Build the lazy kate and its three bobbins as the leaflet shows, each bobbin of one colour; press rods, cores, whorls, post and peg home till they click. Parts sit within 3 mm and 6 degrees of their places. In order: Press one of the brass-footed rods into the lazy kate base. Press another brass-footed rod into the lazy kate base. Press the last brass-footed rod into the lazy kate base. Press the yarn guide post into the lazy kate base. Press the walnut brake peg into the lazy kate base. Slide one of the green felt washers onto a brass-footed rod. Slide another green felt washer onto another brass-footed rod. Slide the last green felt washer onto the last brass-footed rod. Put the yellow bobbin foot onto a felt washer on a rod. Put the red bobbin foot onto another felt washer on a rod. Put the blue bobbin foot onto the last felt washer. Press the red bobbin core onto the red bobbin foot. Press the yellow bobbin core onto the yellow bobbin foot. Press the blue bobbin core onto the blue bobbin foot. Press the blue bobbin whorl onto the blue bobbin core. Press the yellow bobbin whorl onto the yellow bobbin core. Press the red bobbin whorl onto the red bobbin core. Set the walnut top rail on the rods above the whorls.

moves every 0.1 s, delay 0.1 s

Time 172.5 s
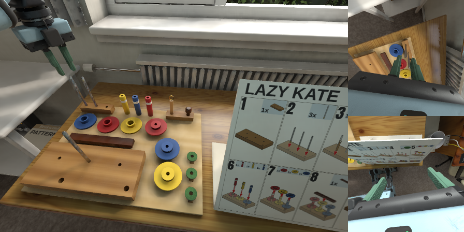C547 R600519276500600499600500506110e636502220 L415559355501600501559498581024e398522281 E497546

hold
L499506500
L499514500
L499522499
L499526499
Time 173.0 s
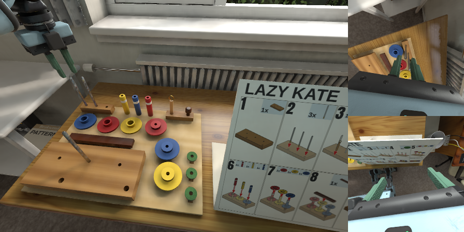C547 R600519276500600499600500506110e636502220 L415562355501600501559499581024e397524281 E497546

L500523500500501500500
L500516500
L500508500
hold
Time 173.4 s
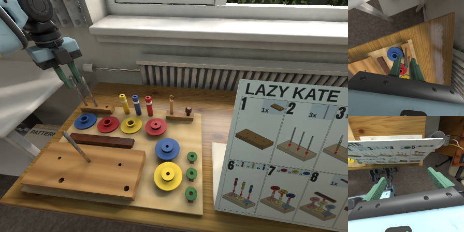C547 R600519276500600499600500506110e636502220 L415571355501600501559499580024e394529281 E497546

hold
L500500500500500500476
hold
hold
hold
